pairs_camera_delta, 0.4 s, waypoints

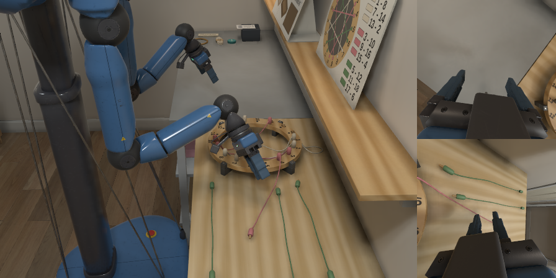R 157 103 1178, 47 88 -1, 20 -12 -97, 28. L 1 -272 1703, 42 61 67, 47 48 -74, 94. Base. Camera 1578, -2 -85 -53

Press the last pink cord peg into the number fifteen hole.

R: position x=-16 y=+36 z=-50 rotation rx=-18.9 ry=-21.8 rz=+14.0 | L: position x=+0 y=+0 z=+0 | base forward=+0 left=+0 turn_left=+0.0
